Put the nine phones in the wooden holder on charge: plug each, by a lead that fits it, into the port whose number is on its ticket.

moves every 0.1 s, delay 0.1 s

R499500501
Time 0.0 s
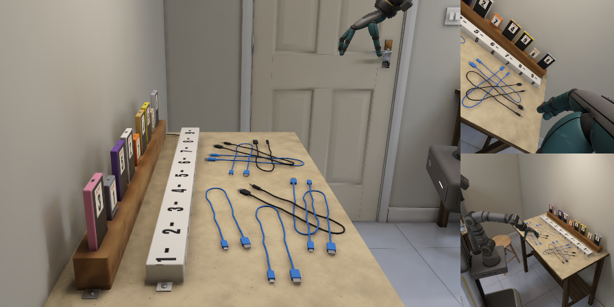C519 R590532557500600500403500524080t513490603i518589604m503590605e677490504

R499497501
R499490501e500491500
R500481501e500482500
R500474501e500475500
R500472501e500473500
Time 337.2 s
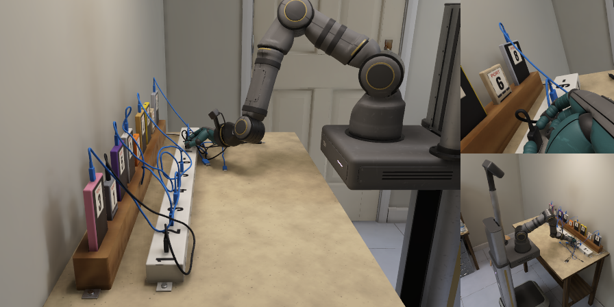C519 R468596543410544496496500600009t514524591i514555591m506537563e541509541

Rt500502500i500499500
Rt500505500i500495500
hold
Rt500499500i501495500
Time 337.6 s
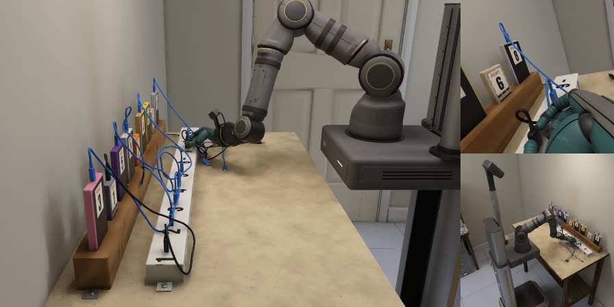C519 R468596543410544496496500600006t514526591i515553592m506537563e541509541

Rt500501499i500497499
Rt501511494i502489494m500500498
Rt503520489i504483489m500500497
Rt503523486i504481486
Ri505480486m500500497
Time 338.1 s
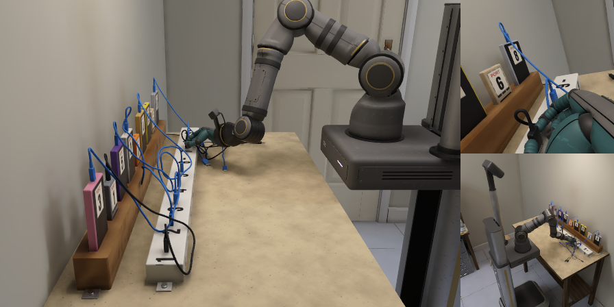C519 R468596543410544496496500600005t515526591i515550591m506537561e541509541

Rm500500497
hold
Rt503523485m500500497
hold
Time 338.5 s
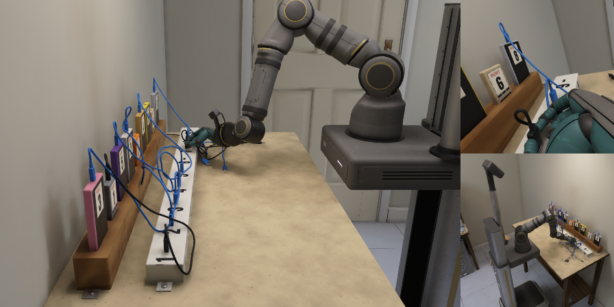C519 R468596543410544496496500600004t515526591i515550592m506537556e541509541

hold
R499500500503498497500i505479485m500500498
R498500500505497495500
R498501500506497496500
R499503500505498498500t503523485m500501498
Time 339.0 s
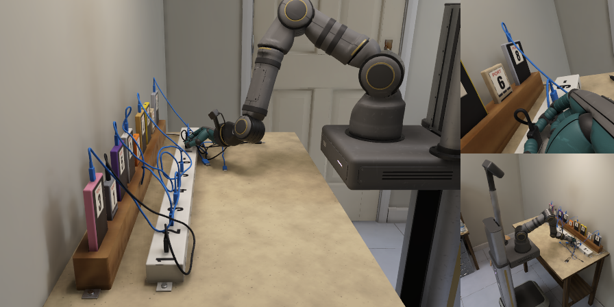C519 R468596542412547496493497600004t515526591i515550592m506537554e541508540

R499504500504499499500
R499505500503499500500
R499506500503499500500
R499507500503499500500
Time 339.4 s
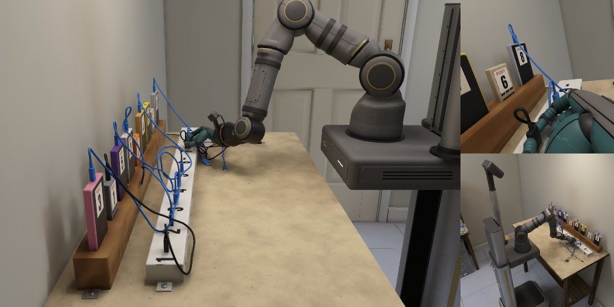C519 R468596542412548497492492599005t516526591i515550592m506538553e540509539

R498508500
R498508500502500499500
R498507501502500499500
R499508501
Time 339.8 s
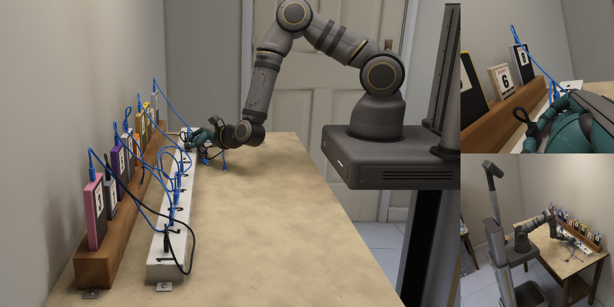C519 R468597542412547498491489599005t517527591i515550592m506538553e540510539

R499508501
R499509501
R498510501
hold
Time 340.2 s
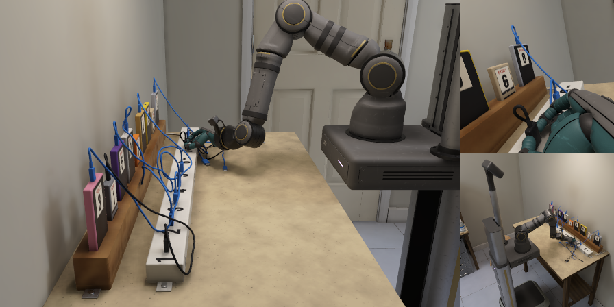C519 R468597542412548498491488599005t518527590i515550592m506538552e539511539

hold
R498509500
hold
hold
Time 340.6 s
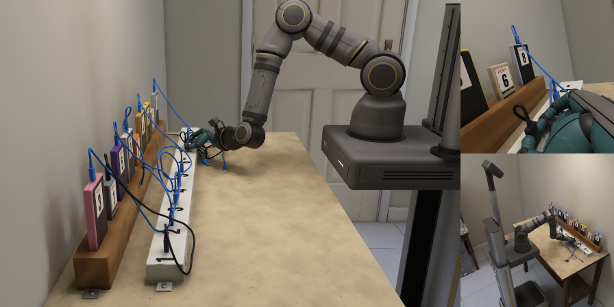C519 R468598542412547498491487599004t519527590i515550592m506538552e539511538

R498505500497500499500t499521488i504481487m500500501
R498501500495500499500t498511495i502490494m500499504e504498507
R498499501493500500500t496499499i500502499m500498507
R500497501492500500500t495494501i499507500m500500505
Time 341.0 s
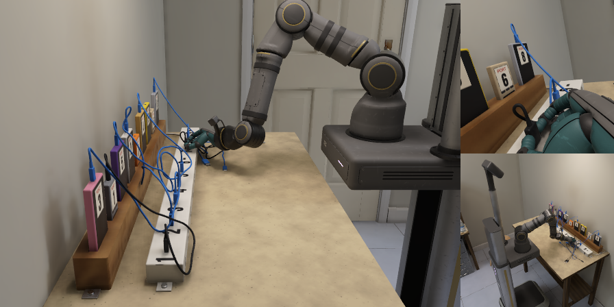C519 R468598542412548497491491599004t519527590i515551591m506537554e540510540

R510495501t495493501i499508500m499500507
R520493502497499500500t496494501i499508501m499501507
R525493502503493500500t499498500
R522493502510486500500m500501501
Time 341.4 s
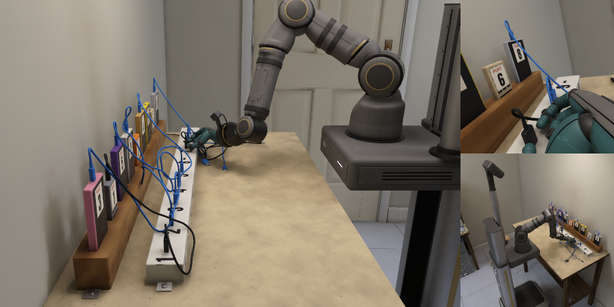C519 R472596542413548494491496599015t513520591i514559591m505536563e543506541

R517495502516478501500t501501499m500500499
R512496502521472501500i500499500
R510497501524469500500i500498500
R508496501525467500500i500497500
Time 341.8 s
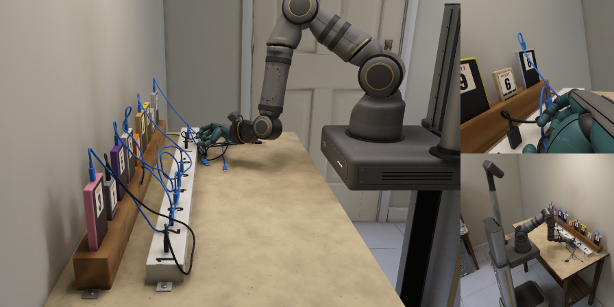C519 R477594543415549483471481594015t514521590i514560592m505537563e545504542

R508496500525466499500i500498500
R507495499524466499500
R507495499523465497500
R506494498522465496500
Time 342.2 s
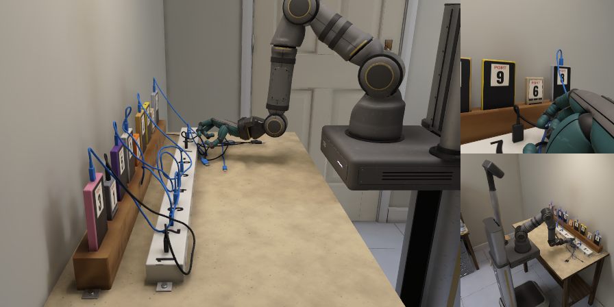C519 R480593542425557467439457567013t514521590i514558592m505536563e546503543

R505493497522465493500
R504492496522465491500
R503492495522466488500
R503492494522468485500
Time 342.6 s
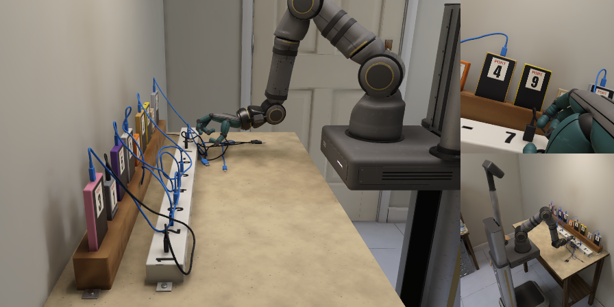C519 R483591541447573457415450519013t514521590i514558592m505536563e551497542

R503492492524470482500
R503492491526473480500
R503494489529477479500
R502497488531482480500
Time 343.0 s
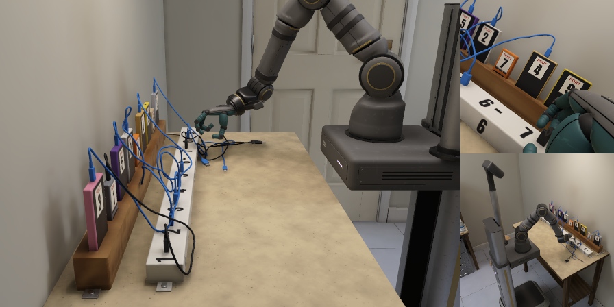C519 R485589538478592467408469477013t514521590i514558592m505536563e556490536

R500505488529487484500
R498511490525492488500
R498511493516496493500
hold
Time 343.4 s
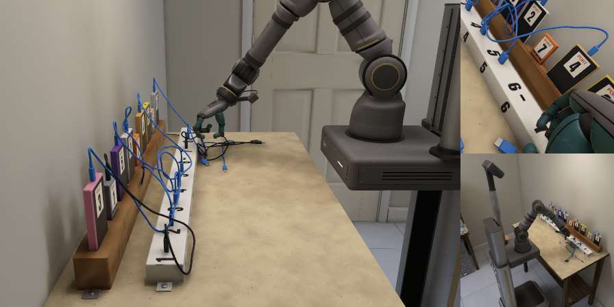C519 R486591535497600493409494458013t514521590i514558592m505536563e557488529

hold
hold
hold
hold
hold
